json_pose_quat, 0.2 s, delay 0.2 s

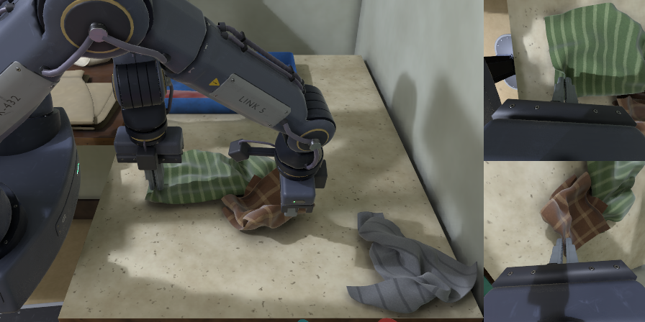R 551 -97 60, 4 30 -95, 11 95 31, 6. L 322 30 31, 1 15 -99, 99 -12 0, 3. Base. Camera 398 -712 611, 9 80 -59, 99 -11 0
{"right": {"position": [0.551, -0.097, 0.060], "rotation": [0.009, 0.059, 0.986, 0.155], "gripper": 0.006}, "left": {"position": [0.322, 0.030, 0.031], "rotation": [0.052, -0.746, -0.662, -0.055], "gripper": 0.003}, "base": [0.000, 0.000, 0.000]}

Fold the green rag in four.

{"right": {"position": [0.548, -0.130, 0.034], "rotation": [0.009, 0.059, 0.984, 0.167]}, "left": {"position": [0.320, 0.007, 0.023], "rotation": [0.051, -0.746, -0.662, -0.054]}}
